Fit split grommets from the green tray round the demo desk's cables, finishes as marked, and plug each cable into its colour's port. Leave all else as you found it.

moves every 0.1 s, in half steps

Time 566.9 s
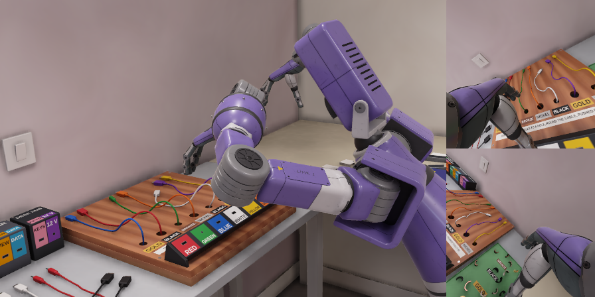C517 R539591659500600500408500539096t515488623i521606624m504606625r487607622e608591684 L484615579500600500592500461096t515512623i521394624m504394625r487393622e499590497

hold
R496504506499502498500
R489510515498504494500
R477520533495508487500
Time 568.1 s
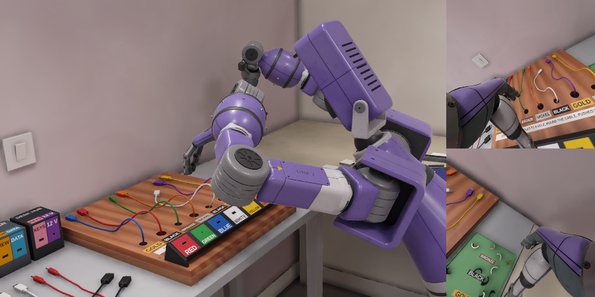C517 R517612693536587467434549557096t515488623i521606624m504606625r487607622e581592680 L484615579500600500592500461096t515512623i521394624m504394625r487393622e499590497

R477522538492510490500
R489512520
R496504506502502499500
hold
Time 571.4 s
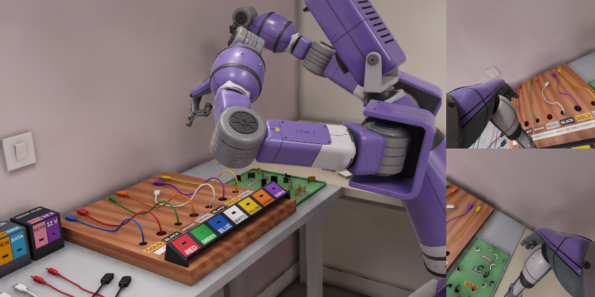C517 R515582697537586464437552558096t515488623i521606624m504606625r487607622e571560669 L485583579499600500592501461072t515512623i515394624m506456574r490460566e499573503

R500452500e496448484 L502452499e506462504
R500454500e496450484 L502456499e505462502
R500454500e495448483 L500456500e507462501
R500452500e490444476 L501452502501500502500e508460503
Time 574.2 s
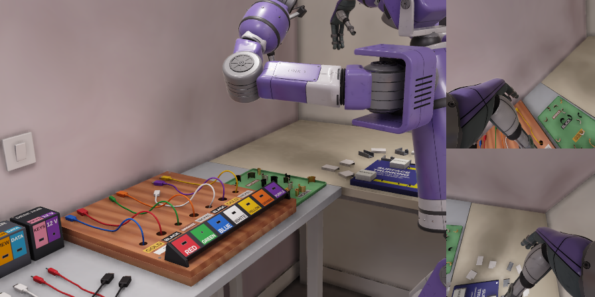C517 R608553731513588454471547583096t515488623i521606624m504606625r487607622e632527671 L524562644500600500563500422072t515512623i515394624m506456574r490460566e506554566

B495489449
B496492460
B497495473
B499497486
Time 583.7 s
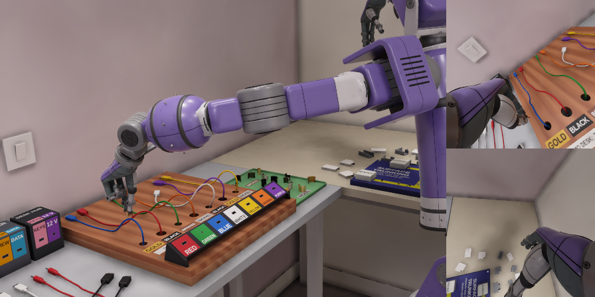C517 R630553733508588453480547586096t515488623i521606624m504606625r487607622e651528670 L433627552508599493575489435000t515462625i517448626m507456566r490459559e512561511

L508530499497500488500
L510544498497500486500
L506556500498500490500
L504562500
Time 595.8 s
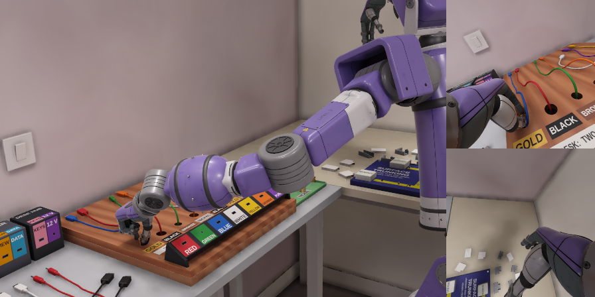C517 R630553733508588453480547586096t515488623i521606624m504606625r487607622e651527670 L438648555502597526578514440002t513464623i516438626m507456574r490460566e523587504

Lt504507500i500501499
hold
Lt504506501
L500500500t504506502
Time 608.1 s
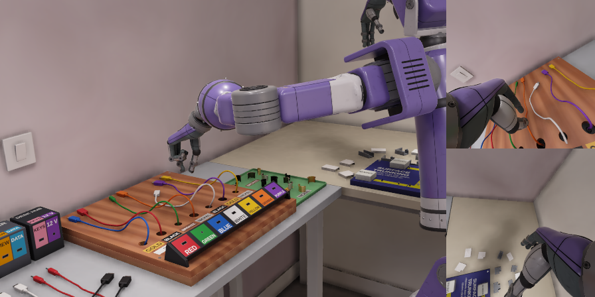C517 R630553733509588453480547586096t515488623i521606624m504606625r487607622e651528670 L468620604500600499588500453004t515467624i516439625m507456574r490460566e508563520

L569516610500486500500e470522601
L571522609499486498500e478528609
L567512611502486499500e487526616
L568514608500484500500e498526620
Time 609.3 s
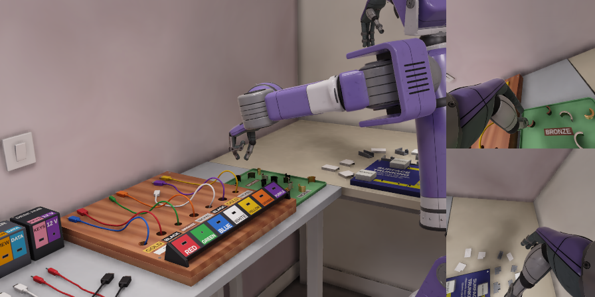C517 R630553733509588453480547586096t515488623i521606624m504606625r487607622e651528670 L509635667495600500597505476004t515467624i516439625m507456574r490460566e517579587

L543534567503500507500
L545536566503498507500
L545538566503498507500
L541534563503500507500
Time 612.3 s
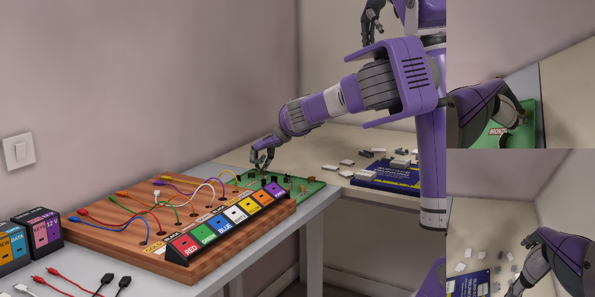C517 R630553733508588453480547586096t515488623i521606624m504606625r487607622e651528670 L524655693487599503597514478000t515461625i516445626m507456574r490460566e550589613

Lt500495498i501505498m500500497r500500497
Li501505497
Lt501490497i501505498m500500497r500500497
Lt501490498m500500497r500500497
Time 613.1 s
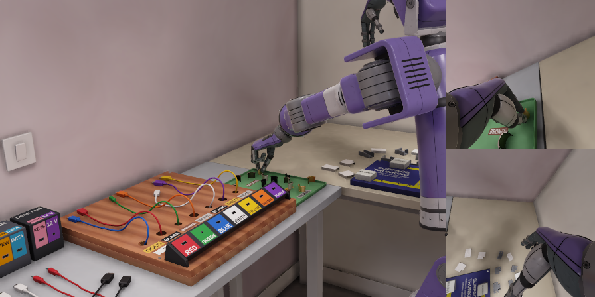C517 R630553733508588453480547586096t515488623i521606624m504606625r487607622e651528670 L524655693487599503597514478000t515460624i516447626m507456567r490459560e550589613

hold
L500496500
L500488500e492488501
L498476501
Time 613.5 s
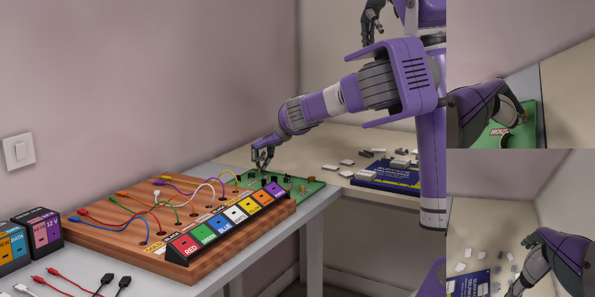C517 R630553733508588453480547586096t515488623i521606624m504606625r487607622e651528670 L524653693486599503597514478000t515460624i516447626m507456566r490459559e549588613

L496466495
L482454466498500496500
L463444435498502494500
L447442409498502490500
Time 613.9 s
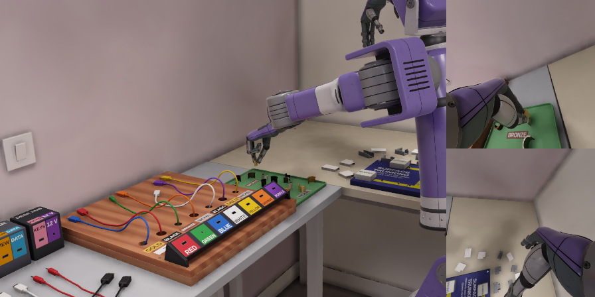C517 R630553733508588453480547586096t515488623i521606624m504606625r487607622e651528670 L519643684489599503597512477000t515460624i516447626m507456566r490459559e536584606

L441442394497502488500e389468399
L439442389495502489500e402464393
L438444387495502489500e417464387
L437452385496504491500e431470381
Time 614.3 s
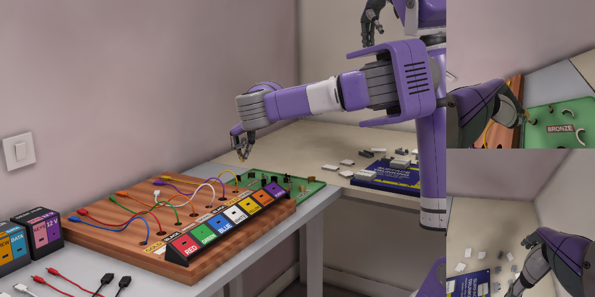C517 R630553733508588453480548586096t515488623i521606624m504606625r487607622e651528670 L506631660497600501597504475000t515460624i516447626m507456566r490459559e514578583

L436458388498506494500e447470377
L436476381498508496500e459474370
L435488380500510500500
L437496379499512503500
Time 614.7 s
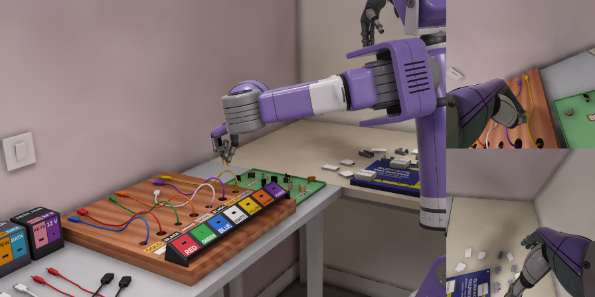C517 R630553733508588453480547586096t515488623i521606624m504606625r487607622e651528670 L492626635497600501595503469000t515460624i516447626m507456566r490459559e505572555

L437498379500514504500
L439500383502514504500
L435500380502512504500
L436500381502512504500
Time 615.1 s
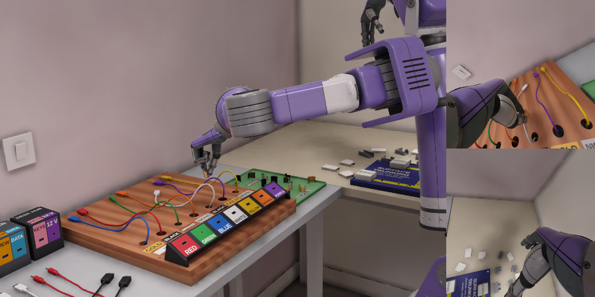C517 R630553733508588453480547586096t515488623i521606624m504606625r487607622e651528670 L479626609494600503591506459000t515460624i516447626m507456566r490459559e507566526

L435500380502512504500
L437500379502514504500
L438500381502514504500
Re499500498 L435500380502512504500e550468427
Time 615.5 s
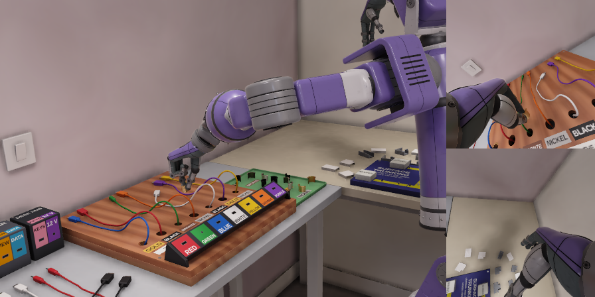C517 R630553733508588453480547586096t515488623i521606624m504606625r487607622e651528670 L465626583492600504586509450000t515460624i516447626m507456566r490459559e516557504

L436500381503512503500t502493498e546474444
L437500379503514503500e541474457
L439500384502514506500
L445500397502512506500
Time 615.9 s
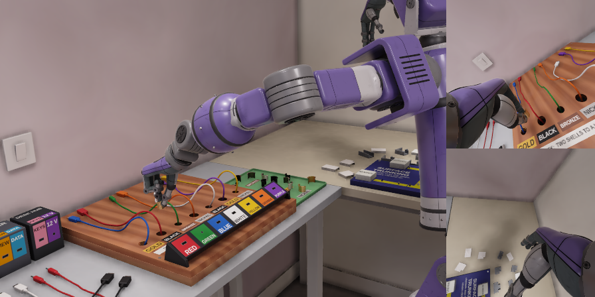C517 R630553733508588453480547586096t515488623i521606624m504606625r487607622e651528670 L451627557490599507581513443000t515460624i516447626m507456566r490459559e525551494

L450498410502510504500e514502488
L462498434502508504500e510522487
L474500452e507520491
L487500473501504502500
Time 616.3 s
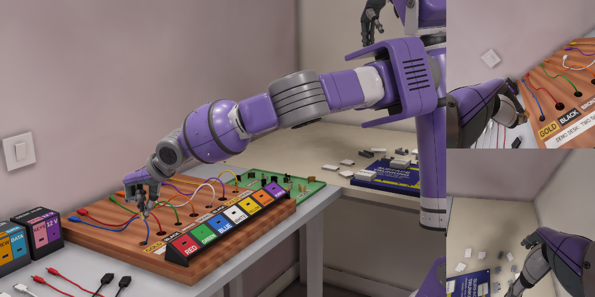C517 R630552733508588453480547586096t515488623i521606624m504606625r487607622e651527670 L443626544488599509578515439000t515460624i516447626m507456566r490459559e527553492

L496500491
hold
hold
L501502502
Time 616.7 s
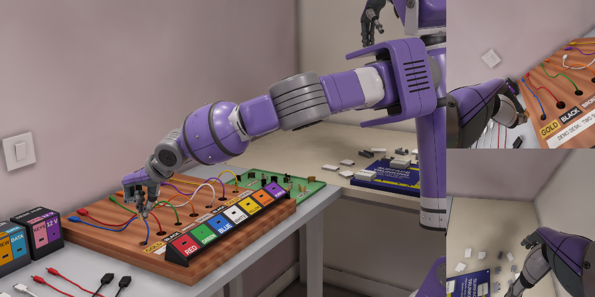C517 R630553733508588453480547586096t515488623i521606624m504606625r487607622e651528670 L443626544488599509577516438000t515460624i516447626m507456566r490459559e527554491

L502506504501500502500
L506512508504498505500
L509522516508496510500
L513530521511494515500
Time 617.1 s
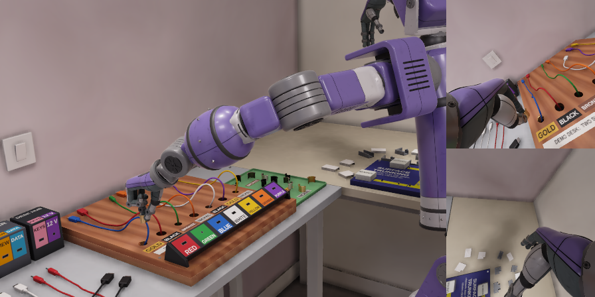C517 R630553733508588453480547586096t515488623i521606624m504606625r487607622e651528670 L444630546482598513578522441000t515460624i516447626m507456566r490459559e527554491

L512534519505496513500
L511536515502498510500
L507540512499500509500
L503550507494500507500
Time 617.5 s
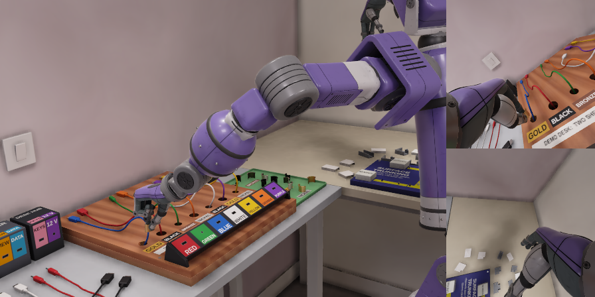C517 R630553733508588453480547586096t515488623i521606624m504606625r487607622e651528670 L446638549475596514576529442000t515460624i516447626m507456566r490459559e522549497

L502556504492498506500
L495544504491498499500
L486522508495500493500
L483508511498500490500
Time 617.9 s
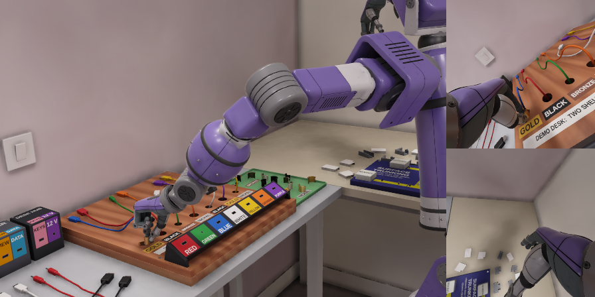C517 R630553733508588453480547586096t515488623i521606624m504606625r487607622e651528670 L444646550476597510577525441000t515460624i516447626m507456566r490459559e518552502

L485502511500500489500
L489500505499500492500
L493498503500500496500
hold
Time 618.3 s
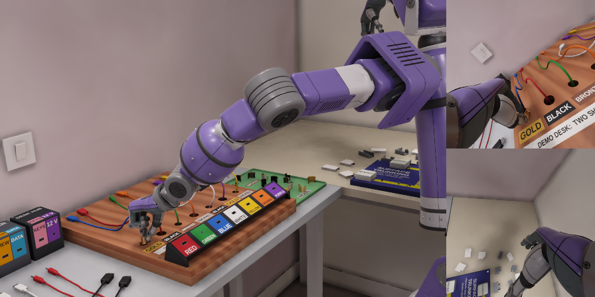C517 R630553733508588453480547586096t515488623i521606624m504606625r487607622e651528670 L442646552481598509578521441000t515460624i516447626m507456566r490459559e517555503

hold
hold
hold
hold
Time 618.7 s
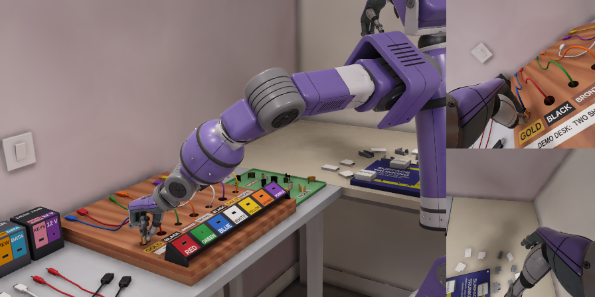C517 R630553733508588453480547586096t515488623i521606624m504606625r487607622e651528670 L442646552481598509578521441000t515460624i516447626m507456566r490459559e517555503

hold
hold
L498502501500496496500
L498504501500494494500
L498506501
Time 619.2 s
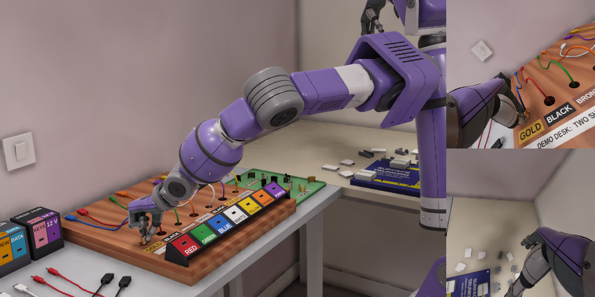C517 R630553733508588453480547586096t515488623i521606624m504606625r487607622e651528670 L442646552484598509580519443000t515460624i516447626m507456566r490459559e516554505

L498504501
hold
L496500502498498501500
L497500503494500502500
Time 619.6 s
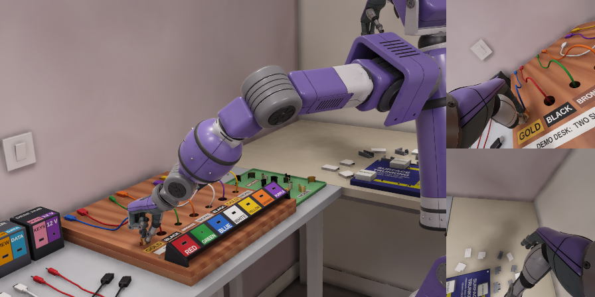C517 R630553733508588453480547586096t515488623i521606624m504606625r487607622e651528670 L442646552484598509581518444000t515460624i516447626m507456566r490459559e515554506

L500502504492500506500
L502502506494500507500
L504502505498500505500
L501502502500500504500
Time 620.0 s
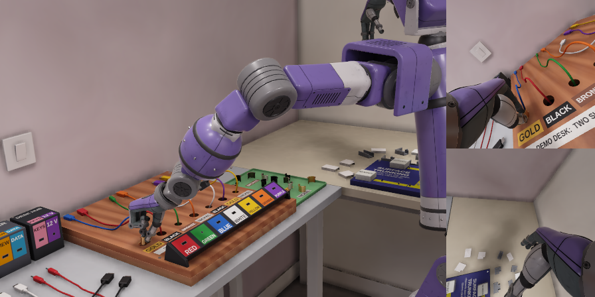C517 R630553733508588453480547586096t515488623i521606624m504606625r487607622e651528670 L442647553480598504580519443000t515460624i516447626m507456566r490459559e514551509

L500504500502500504500
L502506499503500503500
L502506499505500502500
L499504498507502497500
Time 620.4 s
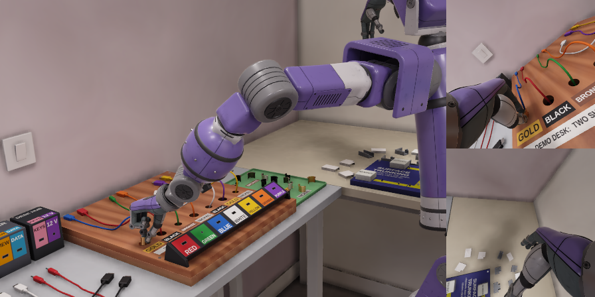C517 R630553733508588453480547586096t515488623i521606624m504606625r487607622e651528670 L442647553477597507579522443000t515460624i516447626m507456566r490459559e514552508

L497504497509502490500
L495506493507498486500
L494506490501496487500e505522487
Re500498500 L497506497497498488500e506524489
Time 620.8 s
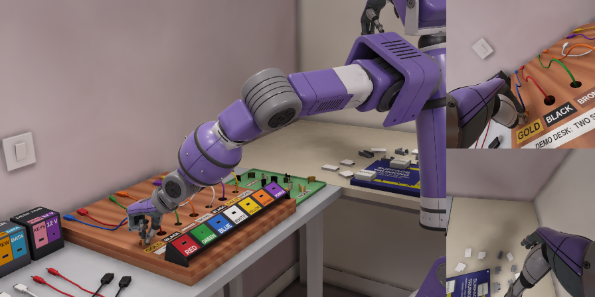C517 R630553733508588453480547586096t515488623i521606624m504606625r487607622e651528670 L441648552485598510581518445000t516460624i516447626m507456566r490459559e516556505

L499502503497502486500
L497500503497502486500
L497502503492502482500
L497502503484500476500
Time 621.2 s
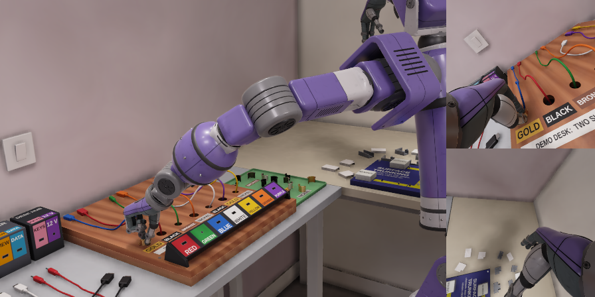C517 R630553733508588453480547586096t515488623i521606624m504606625r487607622e651528670 L442648552496600507582507444000t515460624i516447626m507456566r490459559e516559505

L495504504480500472500
L494506502478498472500
L498506501486500482500
hold
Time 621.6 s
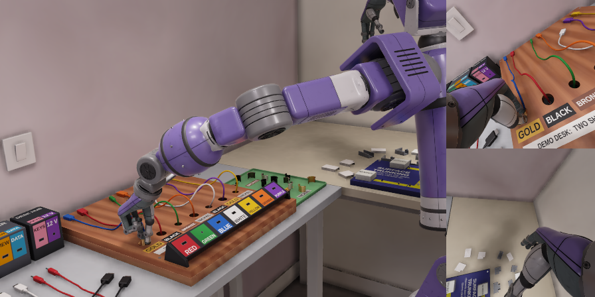C517 R630553733508588453480547586096t515488623i521606624m504606625r487607622e651528670 L441648552514599493582485445000t515460625i516447626m507456566r490459559e512563511

hold
hold
L502504499497500499500
L500500500500500500500
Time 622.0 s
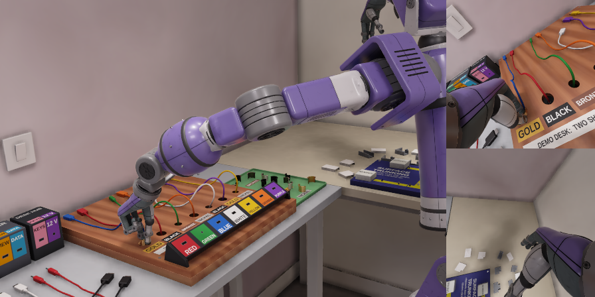C517 R630553733508588453480547586096t515488623i521606624m504606625r487607622e651528670 L441648552514599493582484445000t515460625i516447626m507456566r490459559e512563511

hold
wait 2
Lt500493498
Lt500495498i501505498m500500501r500500501
Lt500500499i500499499m500500504r500501503
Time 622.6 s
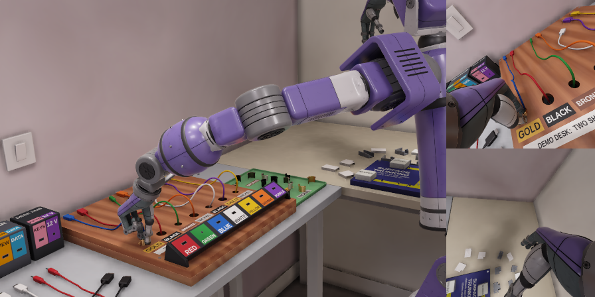C517 R630553733508588453480547586096t515488623i521606624m504606625r487607622e651528670 L441648552514599493582485444000t515461625i516447626m507456566r490459559e512563511

Lt500505500i499494500m500500506r500501506
Lt500506500i499493500m500500506r500501506
Lt500506500i499493500m500501503
Lt500503500i499493500m500500502
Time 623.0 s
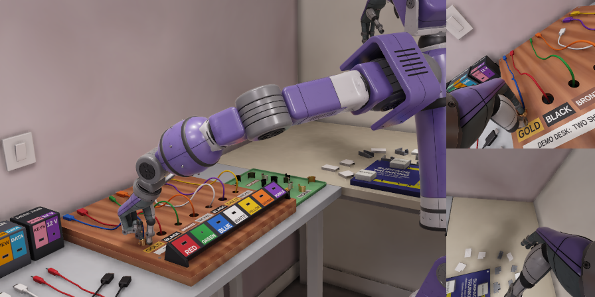C517 R630553733508588453480547586096t515488623i521606624m504606625r487607622e651528670 L441648552514599493582485444002t515466624i516442625m507457573r490460566e512563511

hold
Li499494501
hold
L500502500
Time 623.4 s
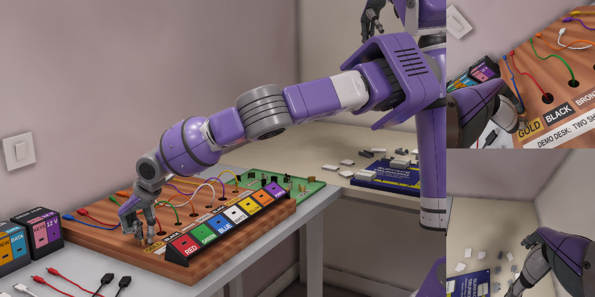C517 R630553733508588453480547586096t515488623i521606624m504606625r487607622e651528670 L441648552514599493582485444004t515468624i516440624m507456574r490460566e512563511

L500502500499500498500
L501500502
L501498502i499495502
L501494502
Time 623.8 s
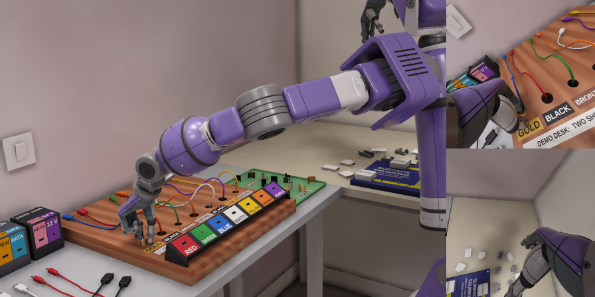C517 R630553733508588453480547586096t515488623i521606624m504606625r487607622e651528670 L442648552515599493582484445005t515468624i515439625m507456574r490460566e512563511

L499488503
L499480503
L504478498i500499500
L510480494i500503499
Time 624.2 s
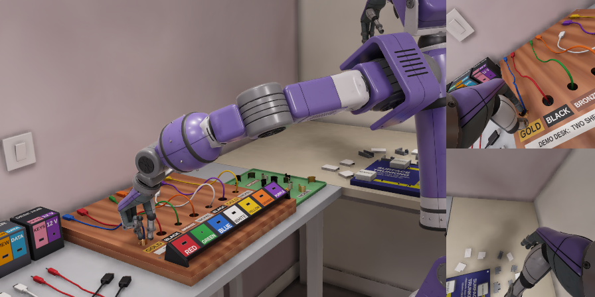C517 R630553733508588453480547586096t515488623i521606624m504606625r487607622e651528670 L442644552515599493582484444007t515468624i515435626m507456574r490460566e513561510

L513488490
L511496491i500503499
hold
L502500499i500501500
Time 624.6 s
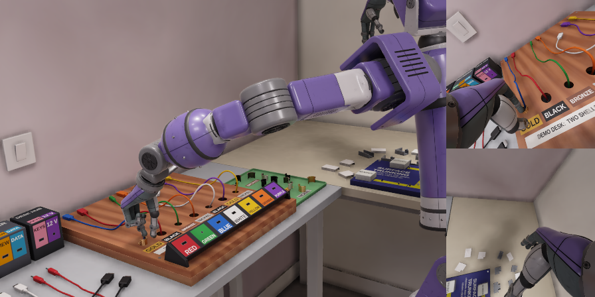C517 R630553733508588453480547586096t515488623i521606624m504606625r487607622e651528670 L444643551515599493582484445005t515468624i515439625m507456574r490460566e514559507

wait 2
L499500503t500499500i500501500
L495502504499500503500t500495500i500505500
L490504508
L489506509498500501500t500495500i501506500
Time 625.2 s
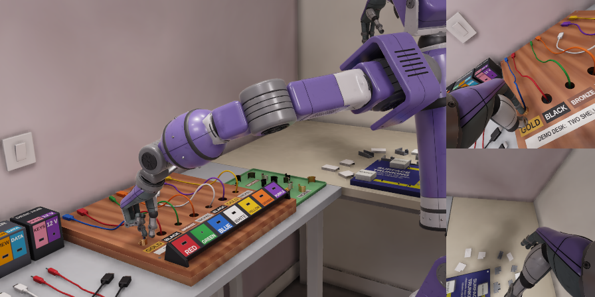C517 R630553733508588453480547586096t515488623i521606624m504606625r487607622e651528670 L443643552514599493582484445000t515464625i516443626m507456574r490460566e514560508

L489510509498502501500t500495500i501506500
L492510506t500495500i501505500
L496510502499500503500
L499508498t501494498i501507498m500500499r500500499
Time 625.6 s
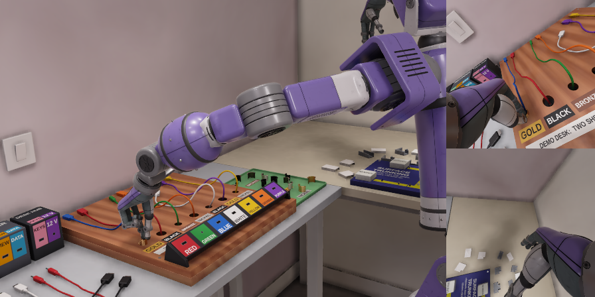C517 R630553733508588453480547586096t515488623i521606624m504606625r487607622e651528670 L441645553513599491582485444000t515460625i517447626m507456574r490460566e513562510

L502508499t501491497i502511497m500500497r500500497
L502510499t501495498i501506498
L502512499t501493497i501508497m500500497r500500497
L502514499t501493497i501508497m500500497r500500497
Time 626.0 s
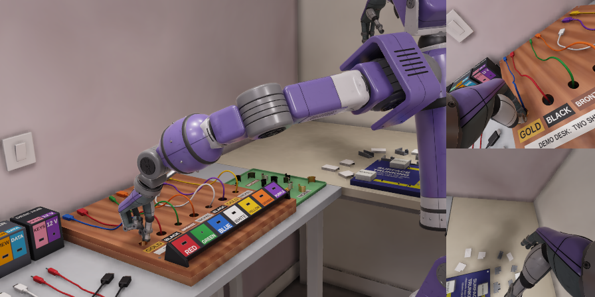C517 R630553733508588453480547586096t515488623i521606624m504606625r487607622e651528670 L441647553512599491582485444000t515459624i517450625m507456571r490460563e513562510

L502514499t501493498m500500497r500499498
L504514498t501493498i501507498r500499498
L504512498t501492498i501508497m500500498
Lt501491497i501510496r500499498
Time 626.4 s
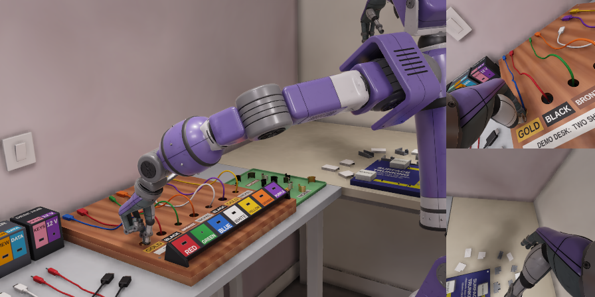C517 R630553733508588453480547586096t515488623i521606624m504606625r487607622e651528670 L442648552512599491582485444000t514459624i517450625m507456568r490459560e512563511

L502506499t502487496i502512495m500499498
Lt503485495i502513495m500499498r500499498
Lt503483495i501513495m500500497r500499498
Lm500500497r500499498
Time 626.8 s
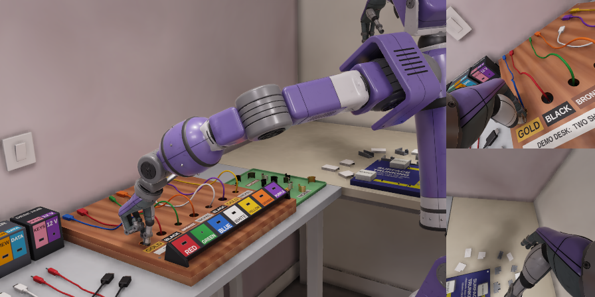C517 R630553733508588453480547586096t515488623i521606624m504606625r487607622e651528670 L442649552512599492582485444000t512460625i517451625m507456565r490457558e512563511

Li501513494
hold
L503502501t503490496i500509496m500500502r500501501
L509500507t502505500i495501499m500501507r500502506
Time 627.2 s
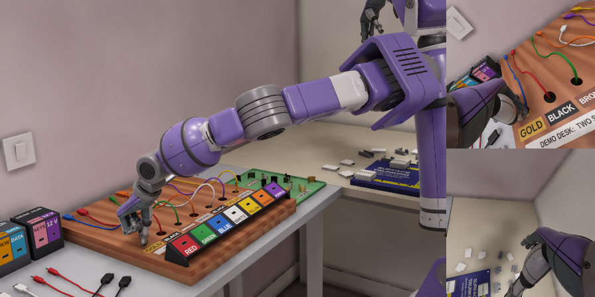C517 R629553733509588453480547586096t515488623i521606624m504606625r487607622e651528670 L441649552512599491582485445000t513453623i523451625m507456564r490457557e512563511

L509490505t502513501i494491500m500501508r500502508
L504484500499500498500t504511501i497489500m500501508r500502507
L503486497498500496500r500501504
L506494493498500494500i498495500
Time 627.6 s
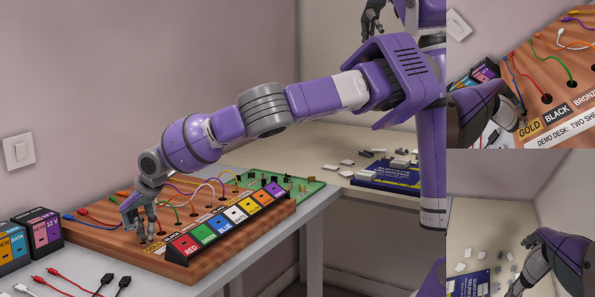C517 R630553733508588453480547586096t515488623i521606624m504606625r487607622e651528670 L442646552514599491582483445002t515466624i517441625m507457573r490460566e513562510

L508500494495500493500
L508504494496500495500t500501500i499500500
L506510498
L501514497499500498500
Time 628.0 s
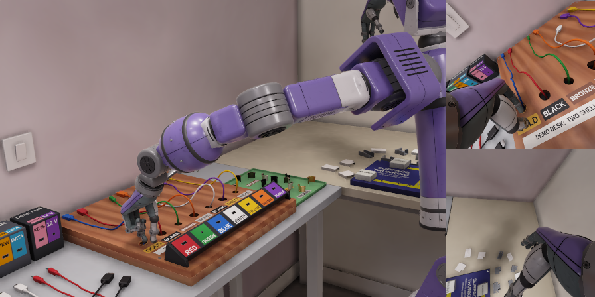C517 R630553733508588453480547586096t515488623i521606624m504606625r487607622e651528670 L444647551517598488581480445004t515467624i516439625m507457574r490460566e513562510

L500514500
L502516499
L502522499
L503524497i500497501
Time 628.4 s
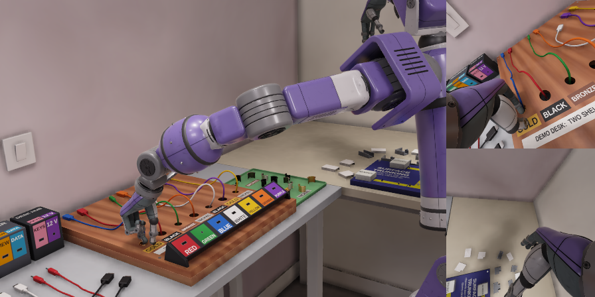C517 R630553733508588453480547586096t515488623i521606624m504606625r487607622e651528670 L443648551516598489581480445002t515467624i516443624m507457574r490460566e512563511

L506526498i499495502
L507526497i499493503
Li499491503
Li498490503
Li498488504
Li498487504
Li498486504
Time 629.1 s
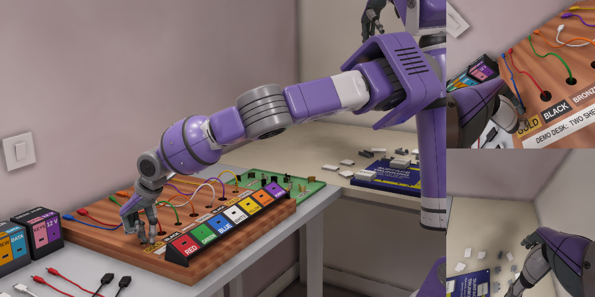C517 R630553733508588453480547586096t515488623i521606624m504606625r487607622e651528670 L443648552516598490582481445002t515467624i516445624m507457574r490460566e512563511

L508522494i498485504
L508518494i498484504
L507510495i498484503
L505500496i498484503
